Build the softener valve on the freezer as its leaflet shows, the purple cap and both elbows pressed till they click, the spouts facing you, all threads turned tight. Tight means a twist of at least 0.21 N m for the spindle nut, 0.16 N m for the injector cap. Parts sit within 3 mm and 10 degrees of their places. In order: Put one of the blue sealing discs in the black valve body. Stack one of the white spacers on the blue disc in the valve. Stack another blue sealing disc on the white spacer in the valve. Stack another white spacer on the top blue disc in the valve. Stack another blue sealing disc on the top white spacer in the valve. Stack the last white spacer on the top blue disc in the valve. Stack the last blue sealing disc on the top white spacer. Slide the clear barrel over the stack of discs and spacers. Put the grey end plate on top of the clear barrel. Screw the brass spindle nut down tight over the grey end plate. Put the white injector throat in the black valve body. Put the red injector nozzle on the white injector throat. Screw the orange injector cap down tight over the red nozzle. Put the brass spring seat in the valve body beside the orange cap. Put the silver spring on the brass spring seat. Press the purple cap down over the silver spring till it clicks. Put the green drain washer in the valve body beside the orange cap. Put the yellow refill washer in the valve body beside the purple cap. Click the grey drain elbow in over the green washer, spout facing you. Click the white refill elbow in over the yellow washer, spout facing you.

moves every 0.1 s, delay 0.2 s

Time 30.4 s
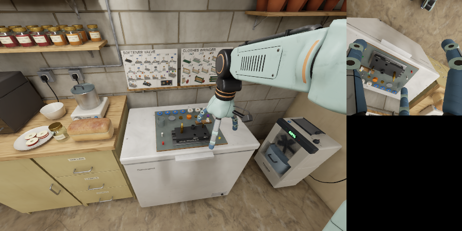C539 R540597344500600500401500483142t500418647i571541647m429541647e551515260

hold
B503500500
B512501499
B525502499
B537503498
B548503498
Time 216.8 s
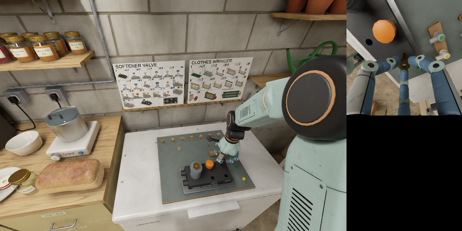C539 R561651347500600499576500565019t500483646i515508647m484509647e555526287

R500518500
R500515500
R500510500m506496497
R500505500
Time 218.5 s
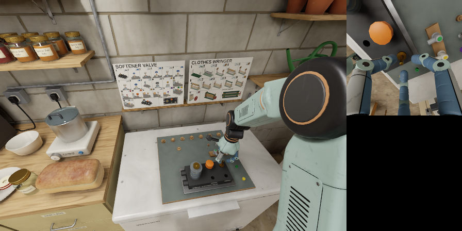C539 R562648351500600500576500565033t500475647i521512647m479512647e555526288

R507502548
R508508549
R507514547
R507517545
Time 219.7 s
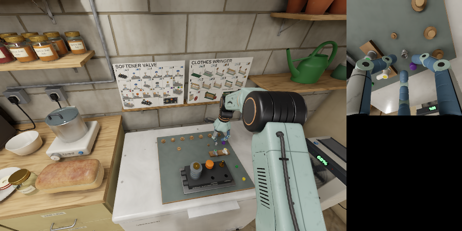C539 R567661390500600499576500565033t500475647i521512647m479512647e559553316

R500501500t500501499i499499499m502499499
R499506500t500505499i494497498m506497498
R499512500t500501500i499500500m501500500
R499518500t500503499i496498499m504498499
R500521500t500499501i502501501m499501501
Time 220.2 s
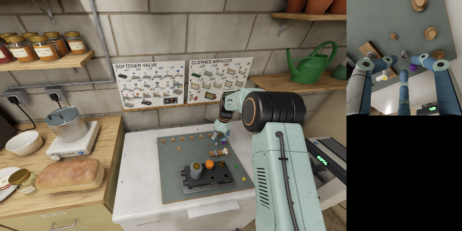C539 R566664390500600499576500565026t500478646i518511646m482510646e559554317

R500517500t500500501i501500501
R500510500
R500505500
hold
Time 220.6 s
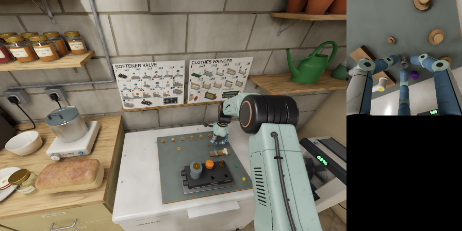C539 R566670390500600499576500565028t500478647i519511647m482511647e559558319

R500500500
hold
Rt500506500i495497500m505497500
hold
Rt500506500i495497500m505497500
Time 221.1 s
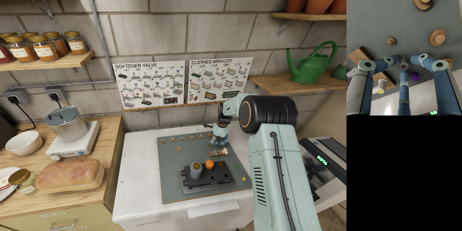C539 R566671390500600499576500565026t500480647i519511647m482510647e559558320

Rt500506500i495497500m505497500
Rt500506500i495497500m505497500
Rt500506500i495497500m505497500
Rt500503498i496498497m504497497
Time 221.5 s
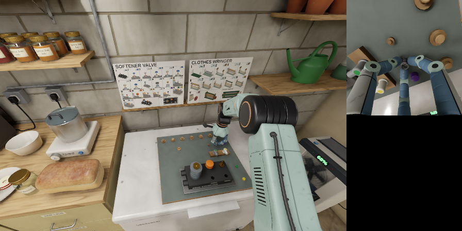C539 R566671390500600499576500565013t500487648i513508648m487507648e559558320

Rt500505496i493496495m507496495
R500500500
R500497500i494497497
R500492500m506497497
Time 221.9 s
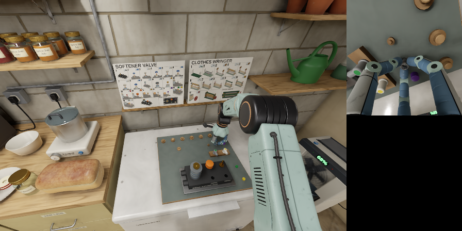C539 R566671390500600499576500565011t500487647i512507646m488507647e559558319

R500486498
R499480493
R497476482
R496474471
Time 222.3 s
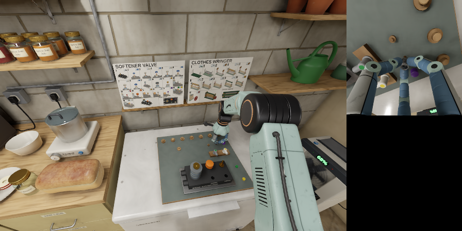C539 R566665389500600499576500565011t500487646i512507647m488507647e559554317

R495474462
R494475457
R493477454
R493479455
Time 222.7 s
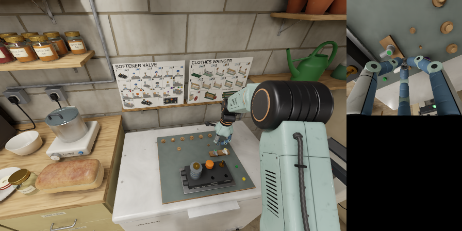C539 R564654374500600500576500565011t500487646i512507647m488507647e557539304

R494481455
R494485456
R495492463
R496498472
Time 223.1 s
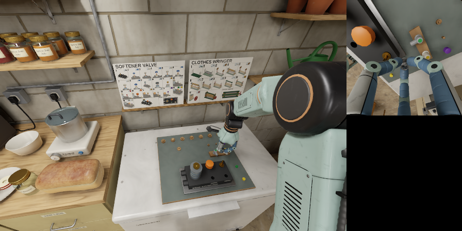C539 R562646354500600500576500565011t500487646i512507647m488507647e555526288

R498504486
R499507496
R500506500
hold
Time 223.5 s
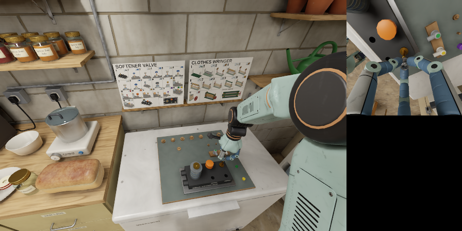C539 R561647346500600500576500565011t500487646i512507647m488507647e555524284

hold
hold
R500501500
R500503500
R500506499
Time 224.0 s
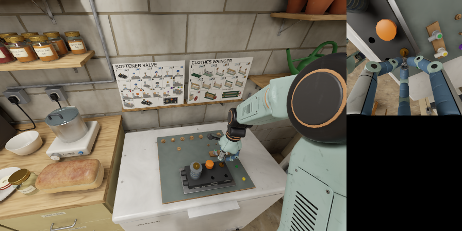C539 R561647346500600499576500565011t500487646i512507647m488507647e555524284

R500510499
R500516500
R500519500
R500516500
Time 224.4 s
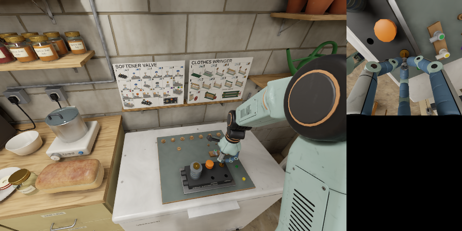C539 R561652346500600499576500565011t500487646i512507647m488507647e555526287

R500511500
R500505500
hold
hold
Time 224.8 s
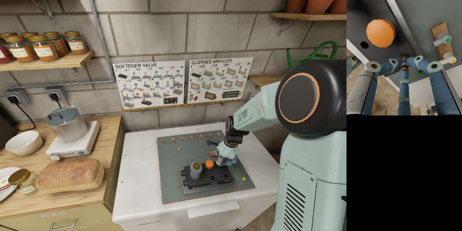C539 R561657346500600499576500565011t500487646i512507647m488507647e555528290

Rt500502499i497498498m503498498
R500499500t500499500i499500500m501500500
R500498500t500498500i502501500m498501500
R500496501t500496500i504502500m496502500
R501487502t500490500i509505500m492505500
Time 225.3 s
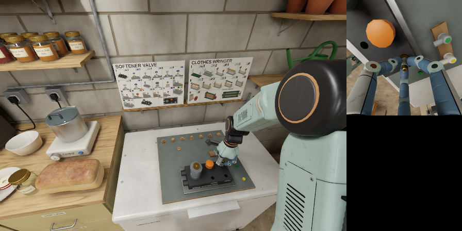C539 R561656346500600499576500565014t500486647i513508647m487508647e555527290

R502478506i507504500m493504500
R507477517
R512482529i501501500
R516489541
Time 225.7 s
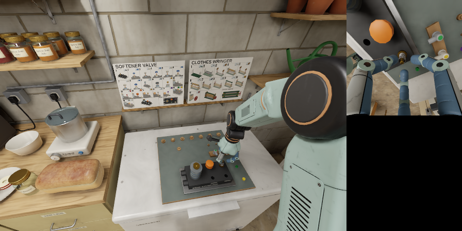C539 R563649350500600500576500565031t500476647i521512647m480512647e555526288

R519497546
R519505547
R519510546
R519514545
